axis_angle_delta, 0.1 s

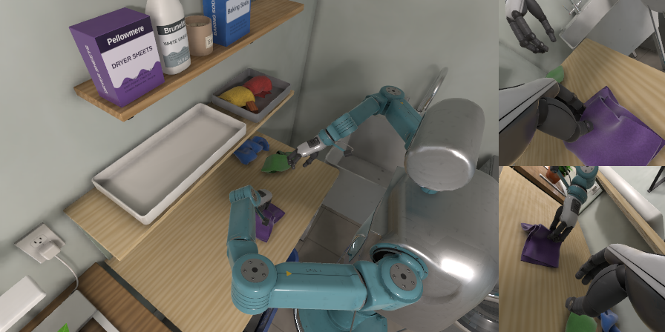R 444 -104 1013, 17 5 -98, 65 74 16, 35, tips 15 22 124, 21 72 126, 4 72 126. L 477 105 926, 2 0 -100, 0 100 0, 4, tips 16 -40 123, 21 -59 125, 4 -58 125. Base. Camera 229 590 1787, 36 -56 -75, -82 -57 3

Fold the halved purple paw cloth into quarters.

right position: 0.0 0.0 0.0; thumb: 0.0 0.0 0.0; index: 0.0 0.0 0.0; middle: 0.0 0.0 0.0
left position: 0.0 0.0 2.0; rotation: -0.10 -0.48 0.87 0.7; gripper: 0.0; thumb: 0.2 -2.1 -0.9; index: -0.1 1.7 -0.7; middle: 0.0 0.8 -0.3
